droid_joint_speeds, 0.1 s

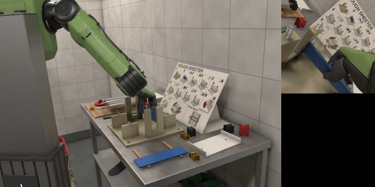R joints -27 42 119 -83 66, 304 -412 81, -18 -12 -98, 68 -73 -3, 2, tips 15 35 124, 21 53 125, 5 51 125, -13 47 121. Torso joints 876. Base. Camera -879 -558 533, 95 14 -28, 13 -99 -6

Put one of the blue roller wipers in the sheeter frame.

[-0.04, 0.01, 0.02, 0.03, 0.04, 1.00, 0.000, 0.000, 0.000, 0.000, 0.000, 0.000, 0.000, 0.000, 0.000, 0.000, 0.000, 0.000, 0.000, 0.000, 0.000, 0.00]
